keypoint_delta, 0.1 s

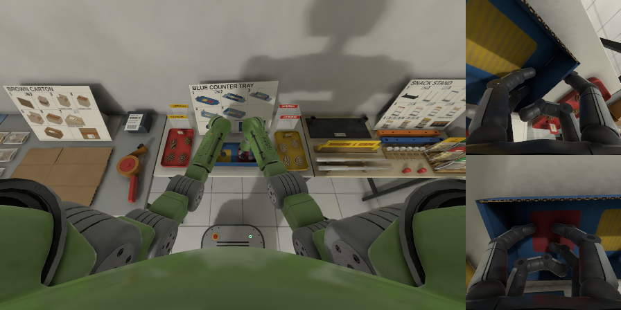R 83 808 433, -1 100 0, -100 -1 1, 23, tips 18 -19 145, 18 20 145, -18 17 145, -18 22 97. L -129 793 432, -30 95 0, -74 -23 -63, 28, tips 18 24 147, 18 -20 146, -18 -31 148, -18 -22 97. Base. Head 0 62. Camera 822, 0 88 47, 100 0 0

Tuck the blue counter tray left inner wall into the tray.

R502511496504500500495500500t500499501i500501502m501499500r500500500 L494504502509503501501499498t500497499i500499501m501513497r500500500 B500500500
